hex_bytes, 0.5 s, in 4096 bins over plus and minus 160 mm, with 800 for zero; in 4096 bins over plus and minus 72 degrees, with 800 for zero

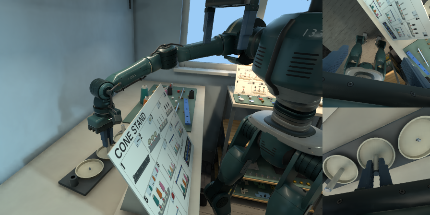R -187 413 567, -1 100 0, -56 0 -83, 12. L 149 38 469, 0 100 0, -43 0 90, 110. Base. Camera 1295, 1 42 91, 100 -3 0

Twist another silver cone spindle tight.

8037F88028077EBE58FFF800800800800800800000800800800
